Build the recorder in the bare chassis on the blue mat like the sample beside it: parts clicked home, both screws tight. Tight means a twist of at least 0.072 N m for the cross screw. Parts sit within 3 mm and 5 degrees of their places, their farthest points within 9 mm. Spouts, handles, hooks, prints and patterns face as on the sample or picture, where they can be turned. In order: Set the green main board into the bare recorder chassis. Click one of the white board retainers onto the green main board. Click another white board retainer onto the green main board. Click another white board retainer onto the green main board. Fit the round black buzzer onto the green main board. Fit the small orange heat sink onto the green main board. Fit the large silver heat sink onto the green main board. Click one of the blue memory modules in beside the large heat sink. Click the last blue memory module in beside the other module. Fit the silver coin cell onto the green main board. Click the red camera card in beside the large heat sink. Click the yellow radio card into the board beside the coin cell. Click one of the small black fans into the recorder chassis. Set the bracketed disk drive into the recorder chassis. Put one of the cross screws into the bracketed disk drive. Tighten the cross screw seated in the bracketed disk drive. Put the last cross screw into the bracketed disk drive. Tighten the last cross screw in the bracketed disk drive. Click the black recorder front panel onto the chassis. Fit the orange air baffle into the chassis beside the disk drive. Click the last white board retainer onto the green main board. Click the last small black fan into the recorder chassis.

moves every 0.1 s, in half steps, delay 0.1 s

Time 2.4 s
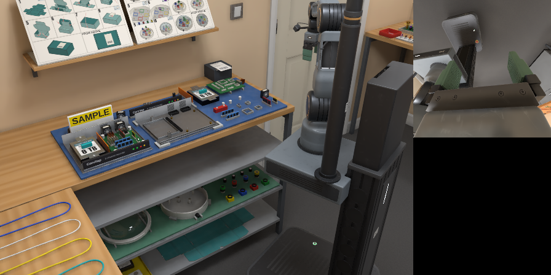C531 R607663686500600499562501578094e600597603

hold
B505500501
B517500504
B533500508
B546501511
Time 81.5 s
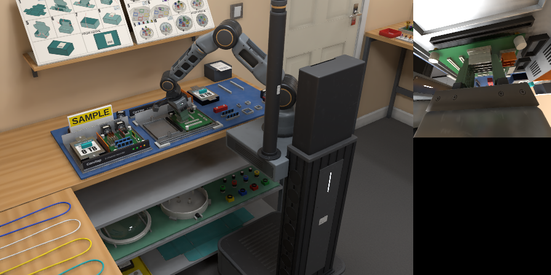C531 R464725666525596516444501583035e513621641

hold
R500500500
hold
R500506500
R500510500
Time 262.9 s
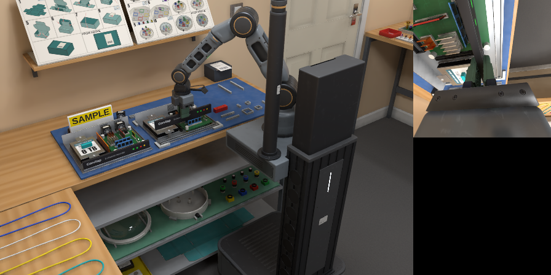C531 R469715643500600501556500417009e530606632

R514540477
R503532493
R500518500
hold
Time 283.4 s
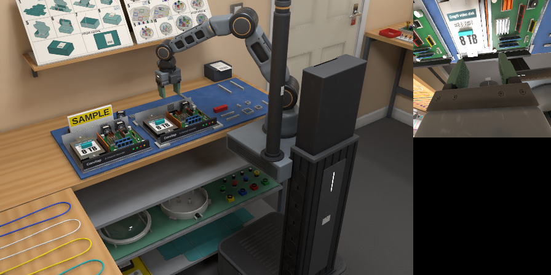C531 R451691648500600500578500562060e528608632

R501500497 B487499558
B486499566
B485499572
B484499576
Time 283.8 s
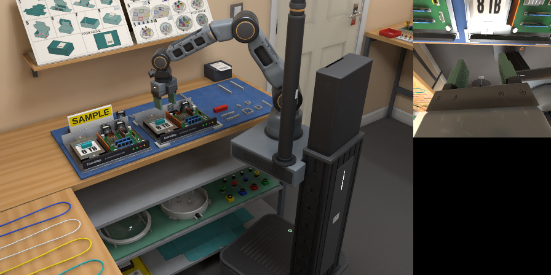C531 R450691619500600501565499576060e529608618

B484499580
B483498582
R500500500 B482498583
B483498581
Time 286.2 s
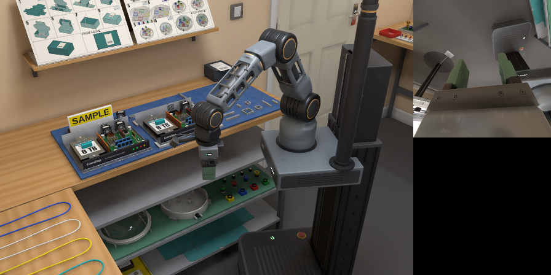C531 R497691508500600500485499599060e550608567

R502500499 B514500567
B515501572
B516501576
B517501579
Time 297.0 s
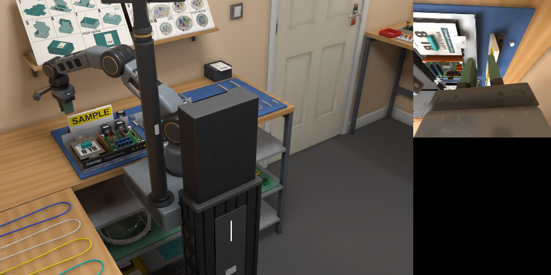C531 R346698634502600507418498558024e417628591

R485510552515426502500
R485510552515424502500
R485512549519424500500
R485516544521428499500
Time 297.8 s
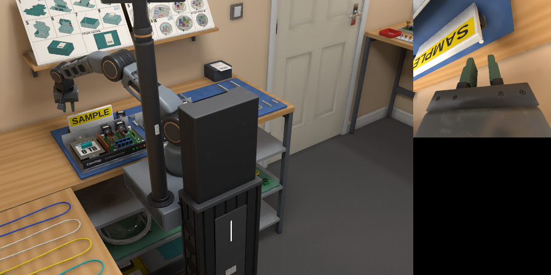C531 R340708653485595526406495467024e416633597

R493538523507472496500
R493536519499476494500
R495536515491478489500
R497536514486480485500
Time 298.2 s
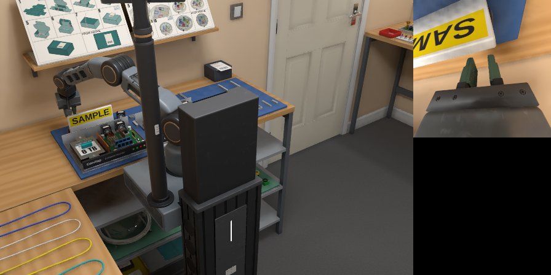C531 R338716657486596523414499449024e413642601

R497534511481488484500
R498530504477496486500
R500518500483500492500
R502506499493500497500
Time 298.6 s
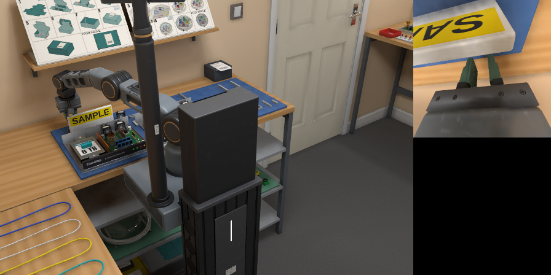C531 R338722658495599509417500444024e409659606

hold
hold
hold
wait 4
R502504496500500500496
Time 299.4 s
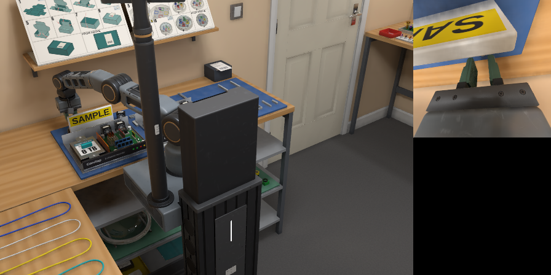C531 R338722658495599509417500444024e409659606

R504510491
R503516493
R501522497
R500526500
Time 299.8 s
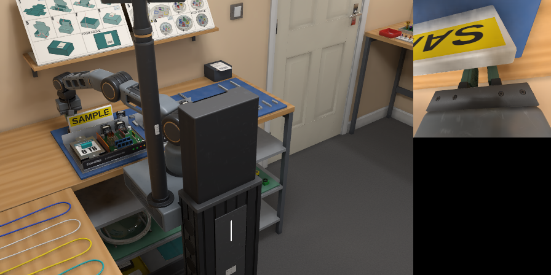C531 R339725657495599509417500444020e409658605

R500526500
R500522500
R501518502
hold
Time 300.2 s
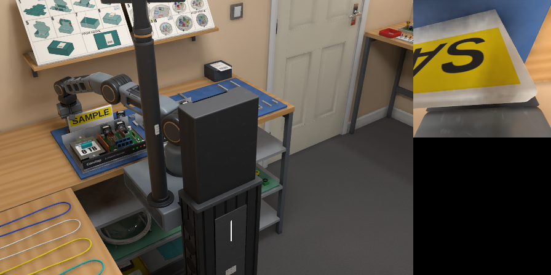C531 R338730657495600508417500444020e409661606

R500504500
R500500500500500500486
hold
hold
hold
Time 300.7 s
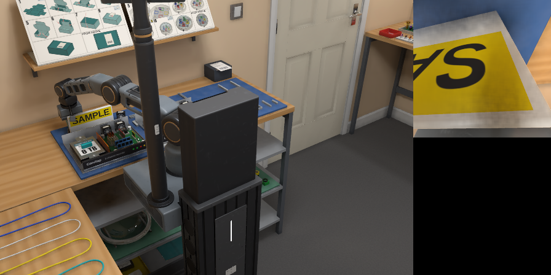C531 R339731657495600508417500444019e409661606

hold
hold
hold
hold
R502480499
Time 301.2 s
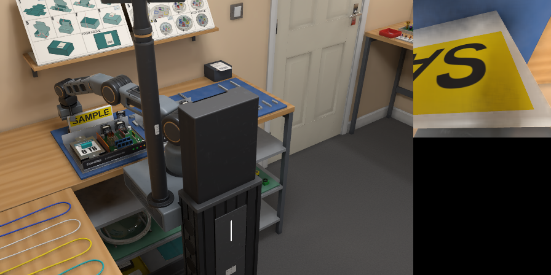C531 R339731657495600508417500444012e409661606

R503462501503500501500
R510454501508504505500
R517454501513508511500
R523452500515510512500
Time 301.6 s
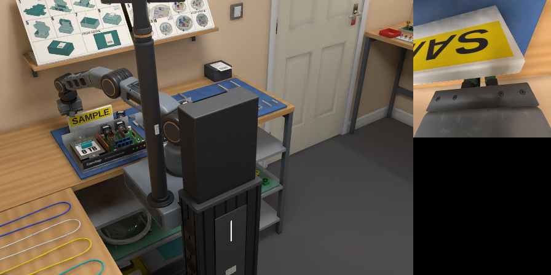C531 R340722657491599514415500447012e412648604

R526452500512512509500
R529458501509516506500
R534460502503518505500
R539460502499518503500
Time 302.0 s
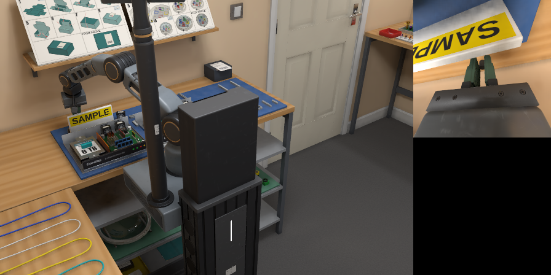C531 R347712657487597522410498456012e418633600

R540462501496518500500
R543470502491520496500
R546478502487522494500
R547480504488522496500
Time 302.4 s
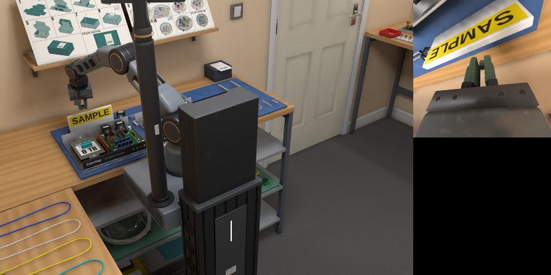C531 R356705658492598518404497471012e423627600

R551482504491524496500
R569486502492534495500
R586494503492542495500
R599498505493546497500
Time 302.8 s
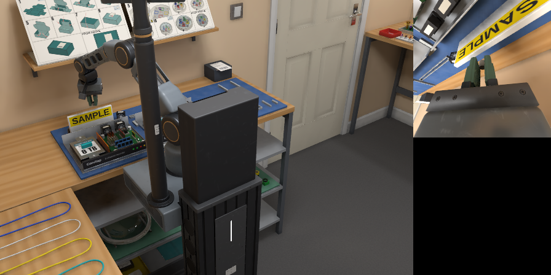C531 R371702659498599513400499495012e430620599

R604500505495548499500
R599504505496548498500
R595508505499548498500
R596510504500548500500
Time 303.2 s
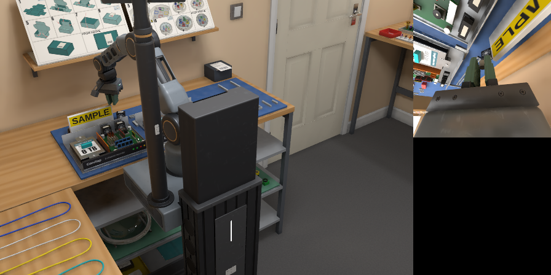C531 R393703660503599510405500532012e441613598

R599508505500548500500
R602508506499546498500
R602510506499546498500
R598510503500546500500
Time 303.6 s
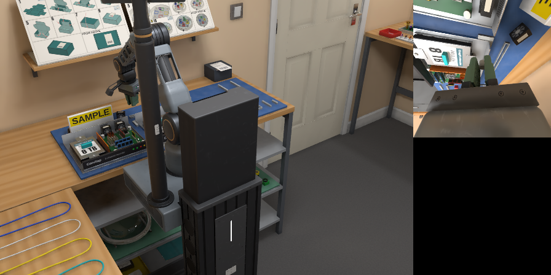C531 R415705661507599508422500563012e450608597

R592508505500548500500
R594510504500548500500
R598510503501548497500
R599508505501548497500
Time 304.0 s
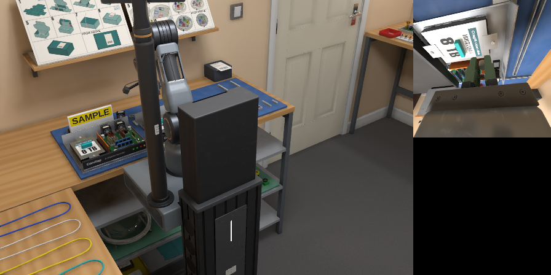C531 R436707662509599505450500587012e458606597

R599510505500548500500
R601510504500548500500
R600510502499548498500
R598508503499548498500
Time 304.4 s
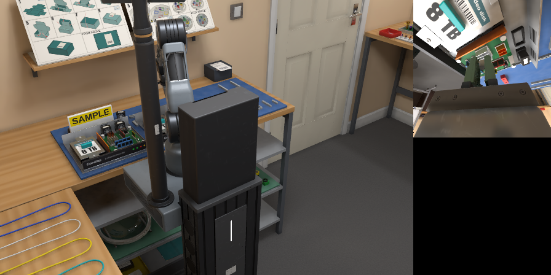C531 R458709663511599501485500599012e465605598

R599510505500548500500
R601510504502548499500
R596510504501548497500
R584510503499546498500
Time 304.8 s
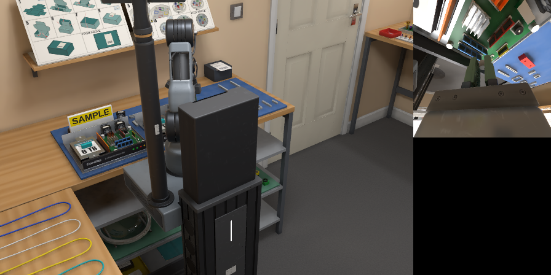C531 R480712664511599498522500598012e473607600

R572510503500544500500
R556520503500528500500
R539534502500512500500
R521536504502504499500
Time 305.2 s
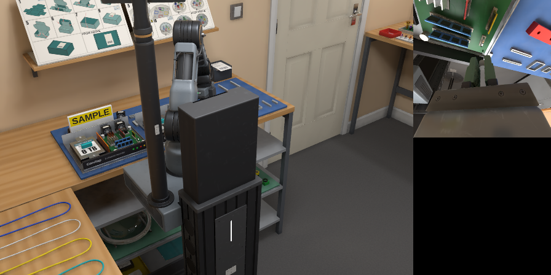C531 R492716664510599495543500590012e479609604

R507528500
R500516500
hold
R500500500
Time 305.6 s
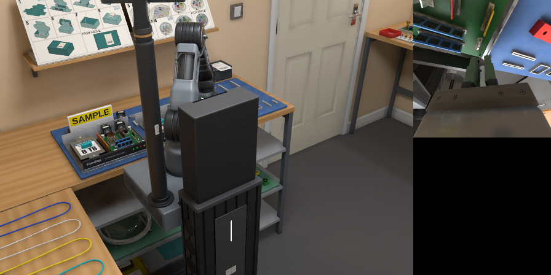C531 R493720665510599496544500590012e479611607

hold
hold
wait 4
R496504498498500501500
R493508493
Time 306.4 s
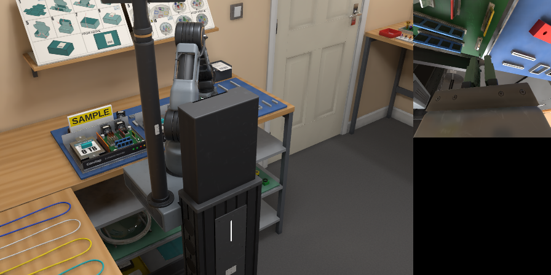C531 R493721664510599495544500590012e479611607

R496512493
R498512497
R500508500
R500504500
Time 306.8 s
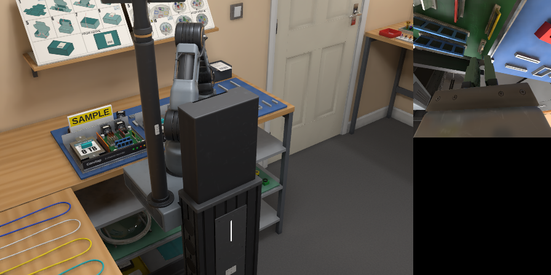C531 R492723663510599495544500590012e479612608

hold
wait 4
R500502500
R500506500
R500506500
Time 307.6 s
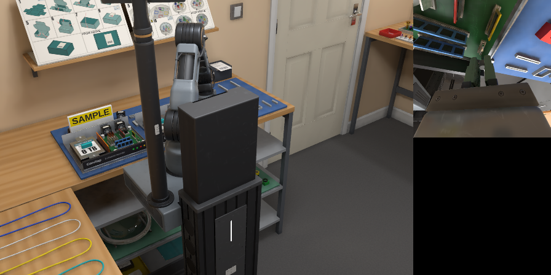C531 R492724663510599495544500590012e479612608

R500506500
R500508500
R500508500
hold
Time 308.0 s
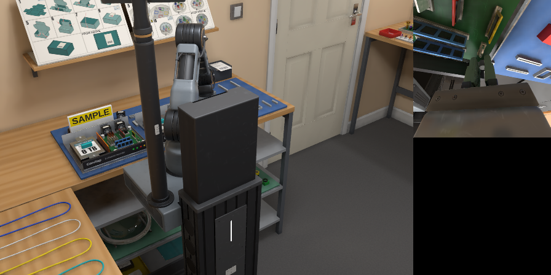C531 R492725663510599495544500590012e479613609

hold
hold
R500506500
R500512500
R500514500
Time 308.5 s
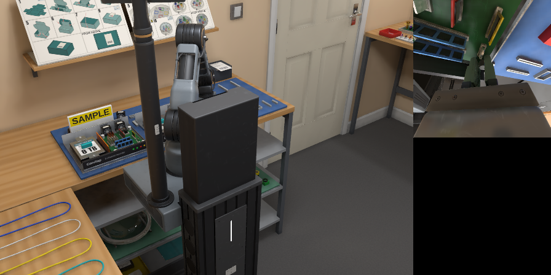C531 R492726663510599495544500590012e480613610

R500516500501500502500
R500522500
R500524500
R500526500
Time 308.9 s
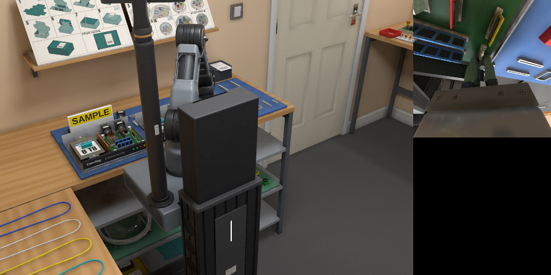C531 R493726663510599495544500590012e480613610

hold
hold
R500516500
R500508500
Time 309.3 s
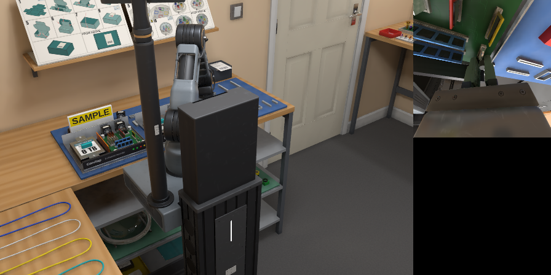C531 R493726663510599495544500590012e480613610

R500502500
R500498500
R500496500
hold
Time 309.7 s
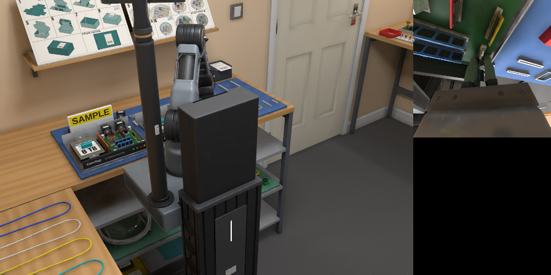C531 R493726663509600495544500590012e480613609

hold
R500500500
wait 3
R500500500500500500510
R500500500500500500509
hold
hold
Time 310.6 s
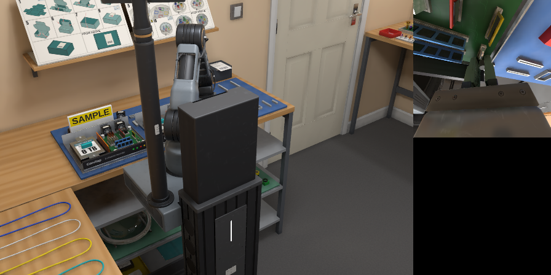C531 R493726663509599495544500590021e480613610

hold
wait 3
R499480498
R496458500500502500533
R473450502500508500500
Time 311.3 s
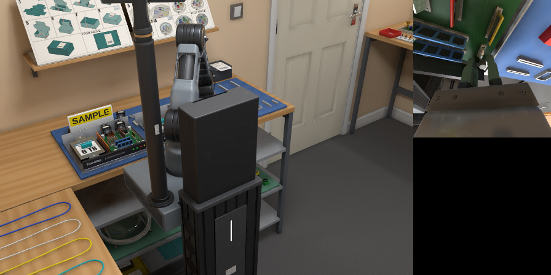C531 R492723663509599495544500590021e479611607

R446456507501514502500
R420470511501522502500
R402482513501528502500
R393488514502530503500
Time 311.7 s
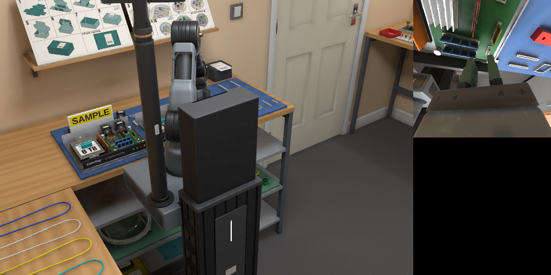C531 R479715665508600495555500583032e472609604

R392490515504532502500
R392490512504532502500
R393488514502530503500
R392488515502530503500
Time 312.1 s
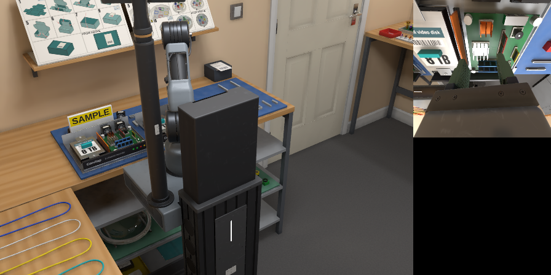C531 R456713668506600496573499568054e464610605

R392490515502530503500
R393490514502530503500
R393488514504532502500
R393488514504532502500
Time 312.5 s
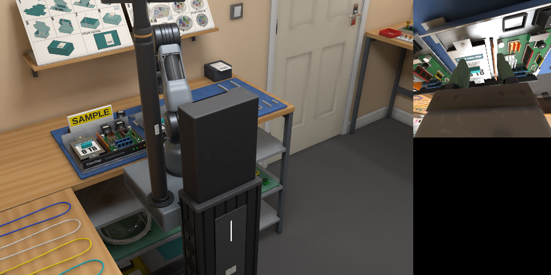C531 R432710671504600496587499549054e454613607

R393488514502530503500
R394488515502530503500
R396490514504532502500
R409494511506532506500
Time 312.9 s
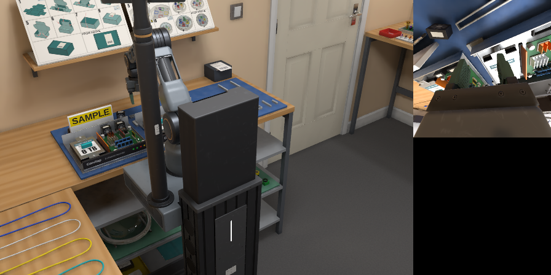C531 R409708674502600498596499527054e444619609

R422500510507532507500
R438524510507520507500
R449548508505508504500
R470548504499502498500
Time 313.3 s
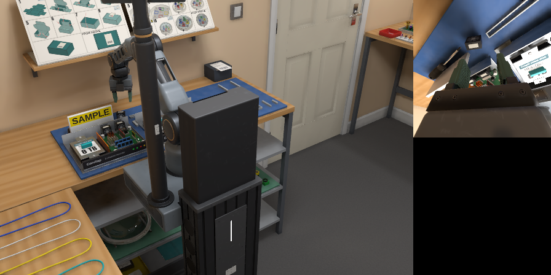C531 R392711675498600503600502509054e437626612

R489534502492500495500
R500516500
hold
R502500499
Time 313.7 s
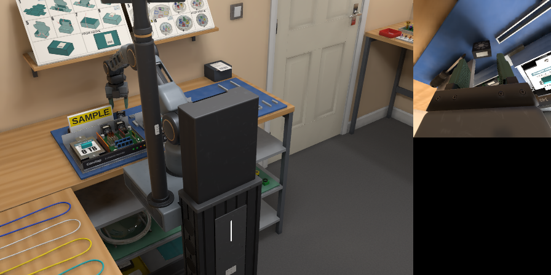C531 R390717676500600499600500509054e435630614

hold
hold
hold
hold
hold
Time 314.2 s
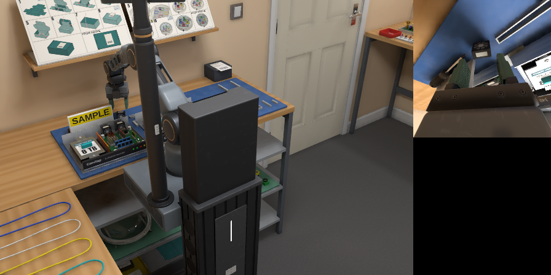C531 R390717676500600500600500509054e435630614

R499514503
R500528507
R500536507
R500536504
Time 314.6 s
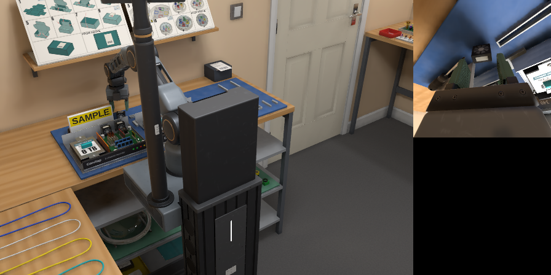C531 R390722677500600499600500509054e434633616

R500532500
R500526500
R500514500
hold
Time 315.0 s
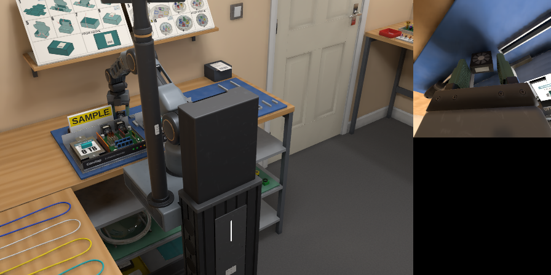C531 R390728677500600499600500509054e433636617

hold
R500500500500500500474
hold
hold
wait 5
